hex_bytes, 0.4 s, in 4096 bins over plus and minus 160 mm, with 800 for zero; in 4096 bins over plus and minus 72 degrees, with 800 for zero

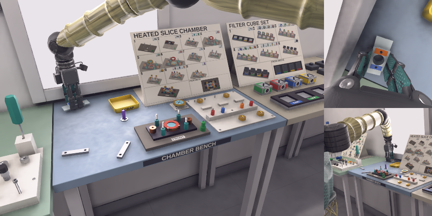R -362 422 832, 0 100 0, 59 0 -81, 40. Base. Camera 440, -1 48 88, 100 2 0

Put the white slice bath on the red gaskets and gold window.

8708C97007FD7FF81AFEF800800800
